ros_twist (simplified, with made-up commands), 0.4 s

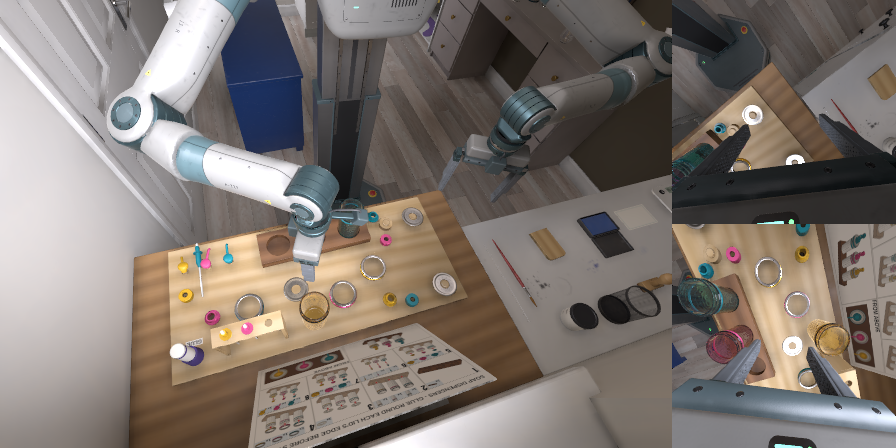R 560 -233 1005, -1 0 -100, 93 -37 -1, 86. L 449 199 1020, 0 0 -100, 42 91 0, 128. Base. Camera 838 -274 1656, -47 15 -87, 20 98 5

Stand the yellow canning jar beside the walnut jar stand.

right_twist: {linear: {x: 0.171, y: -0.026, z: -0.001}, angular: {x: -0.01, y: 0.02, z: -0.97}}
right_gripper: {position: 0.086}
left_twist: {linear: {x: 0.000, y: 0.000, z: 0.000}, angular: {x: 0.00, y: 0.00, z: 0.00}}
left_gripper: {position: 0.128}
cmd_vel: {linear: {x: 0.000, y: 0.000}, angular: {z: 0.000}}
